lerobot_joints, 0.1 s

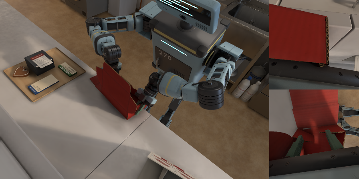R joints 101 44 -76 116 85 -99 -19, 435 -183 72, 0 -1 -100, -100 0 0, 64. L joints 125 14 -121 123 46 -76 114, 459 42 23, 64 -2 -77, 12 99 7, 12. Torso joints 444. Base. Camera 991 341 890, -56 -35 -75, -65 75 13
{"right_j1.pos": 101.0, "right_j2.pos": 43.6, "right_j3.pos": -76.5, "right_j4.pos": 116.0, "right_j5.pos": 84.9, "right_j6.pos": -98.9, "right_j7.pos": -18.7, "right_grip.pos": 58, "left_j1.pos": 125.4, "left_j2.pos": 14.0, "left_j3.pos": -121.3, "left_j4.pos": 123.2, "left_j5.pos": 45.7, "left_j6.pos": -75.8, "left_j7.pos": 114.3, "left_grip.pos": 11, "t1.pos": 443.7, "forward.pos": 0.0, "left.pos": 0.0, "turn_left.pos": 0.0}

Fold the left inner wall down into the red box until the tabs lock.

{"right_j1.pos": 100.9, "right_j2.pos": 43.6, "right_j3.pos": -76.6, "right_j4.pos": 115.8, "right_j5.pos": 85.3, "right_j6.pos": -99.0, "right_j7.pos": -18.8, "right_grip.pos": 58, "left_j1.pos": 126.3, "left_j2.pos": 12.3, "left_j3.pos": -122.8, "left_j4.pos": 123.5, "left_j5.pos": 43.8, "left_j6.pos": -77.5, "left_j7.pos": 116.3, "left_grip.pos": 7, "t1.pos": 440.0, "forward.pos": 0.0, "left.pos": -0.1, "turn_left.pos": 0.0}
